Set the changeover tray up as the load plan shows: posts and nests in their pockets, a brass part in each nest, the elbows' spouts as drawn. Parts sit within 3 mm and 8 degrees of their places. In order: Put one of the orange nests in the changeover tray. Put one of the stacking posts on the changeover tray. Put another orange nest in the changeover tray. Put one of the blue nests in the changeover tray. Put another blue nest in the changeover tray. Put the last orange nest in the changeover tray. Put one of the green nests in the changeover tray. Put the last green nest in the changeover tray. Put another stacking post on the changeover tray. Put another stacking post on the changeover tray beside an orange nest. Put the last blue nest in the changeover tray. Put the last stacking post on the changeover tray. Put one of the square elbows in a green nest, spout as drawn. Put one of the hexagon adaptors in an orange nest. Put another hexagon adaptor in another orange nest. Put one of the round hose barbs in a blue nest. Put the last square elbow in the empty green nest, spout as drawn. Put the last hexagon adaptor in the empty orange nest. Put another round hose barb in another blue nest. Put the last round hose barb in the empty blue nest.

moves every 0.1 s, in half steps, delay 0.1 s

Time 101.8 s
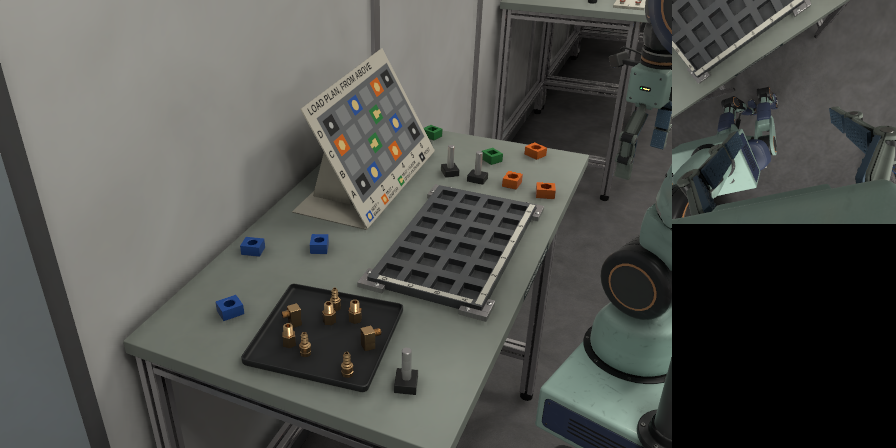C532 R630655542500600501566499575138e624571455

hold
R500496500
R500484500e500484500
R500468500e500466500
R500456500e500458500
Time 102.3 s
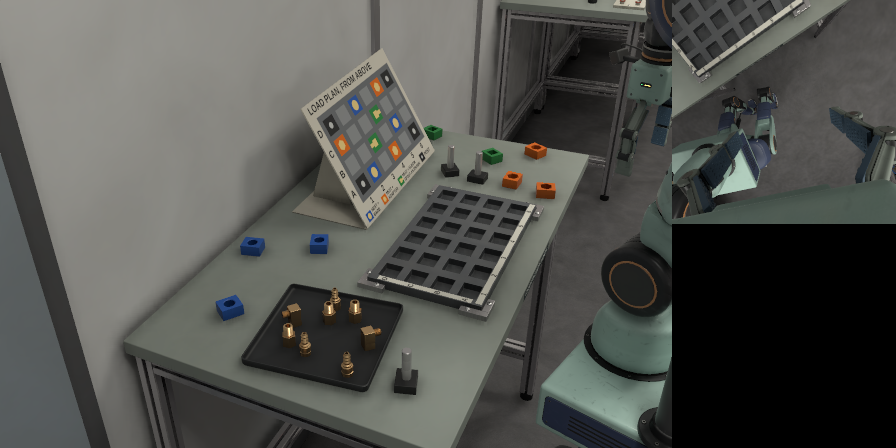C532 R630653542500600501566499575138e624570455

R500448500e501458498
R500450500e501458498
R500456500e501460498
R500460500e500460500
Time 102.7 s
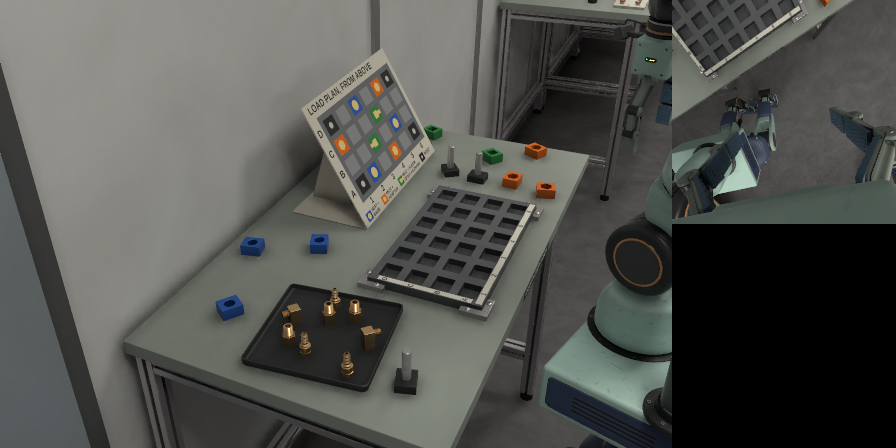C532 R630642541500600501566499575138e624561455

R500460500e500460500
R500458500e501460498
R500462500e502460501
R499464502e500458500
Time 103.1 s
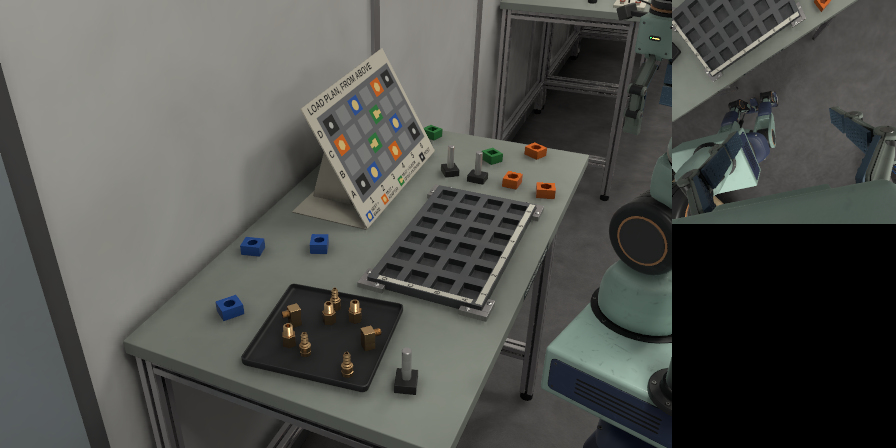C532 R630633541500600501566500575138e624552455

R500474500e499460502
R500488500
R500498500
hold
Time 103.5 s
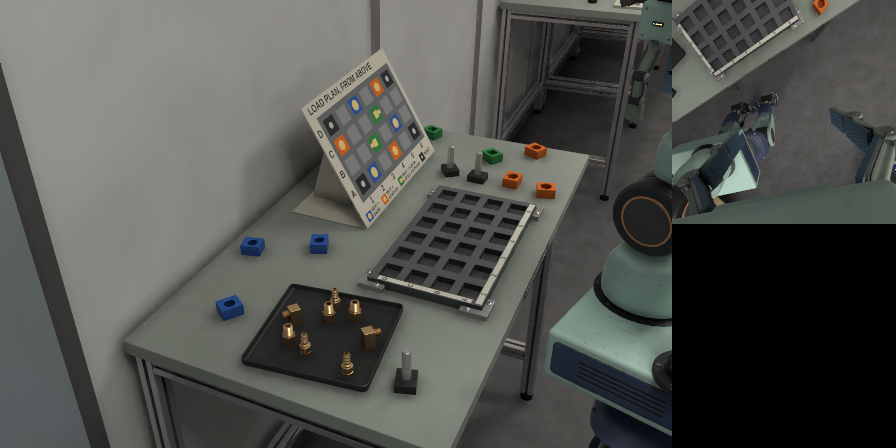C532 R630629542500600501566500575138e624544456

hold
hold
hold
Re512502498
R500498500e523504497
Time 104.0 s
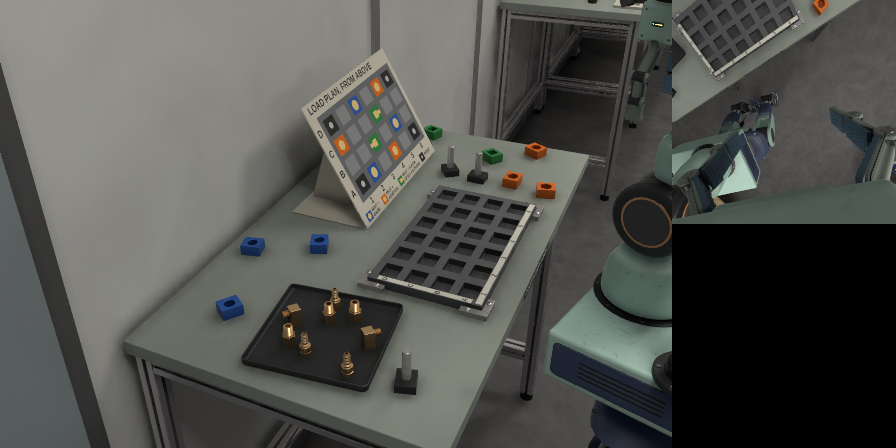C532 R630629542500600501566499575138e624545455

Re530506495
Re531508498
hold
hold
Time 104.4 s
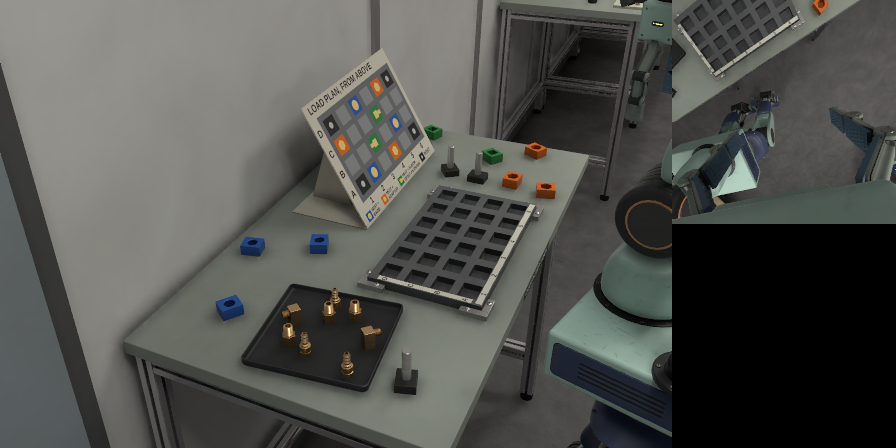C532 R630629542499600501566500575138e629546455

hold
B501499500
B506494500
B515487500
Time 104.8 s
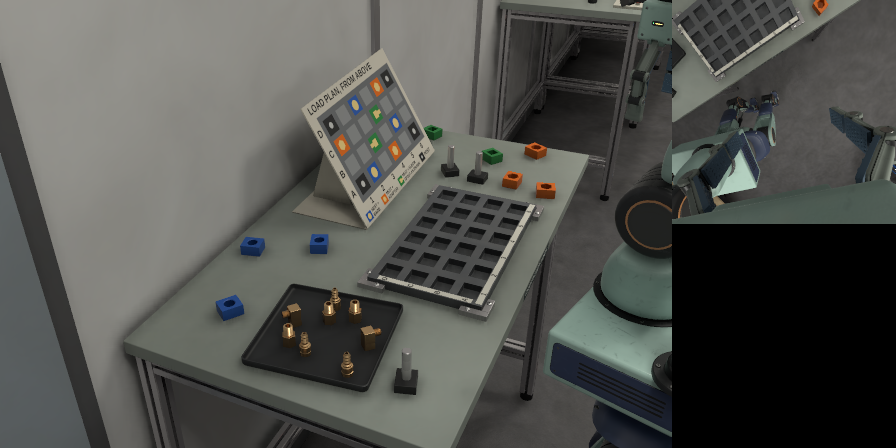C532 R630629542500600501566500575138e630546455

B523479500
B529473500
B532470500
B534468500
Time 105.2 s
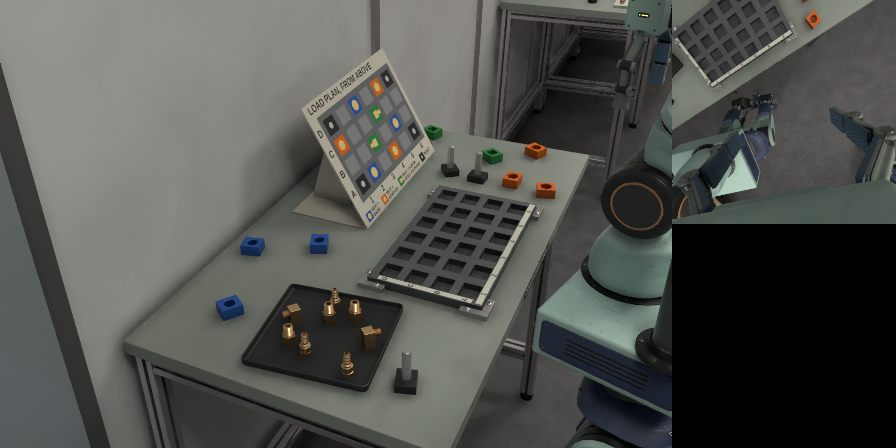C532 R628629556500600501566500575138e629546467

B533469500
B529473499
B523479499
B516485500
